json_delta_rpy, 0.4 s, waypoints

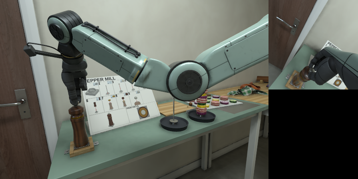R 810 135 205, 1 0 -100, 68 -73 1, 14, tips 19 39 148, 31 72 150, 8 72 149, -13 52 68. Base. Camera 404 488 325, 40 -90 -19, -92 -39 -6

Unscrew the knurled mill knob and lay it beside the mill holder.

{"arm": {"position": {"x": 1.1, "y": -1.3, "z": -10.6}, "rotation": {"roll": 0.2, "pitch": 0.4, "yaw": 37.5}, "grip": 0.00, "thumb": {"thumb_x": 4.7, "thumb_y": 32.1, "thumb_z": -12.9}, "index": {"index_x": -3.6, "index_y": -18.1, "index_z": -7.0}, "middle": {"middle_x": -0.9, "middle_y": -13.8, "middle_z": -6.6}, "ring": {"ring_x": 0.0, "ring_y": 0.1, "ring_z": 0.0}}}
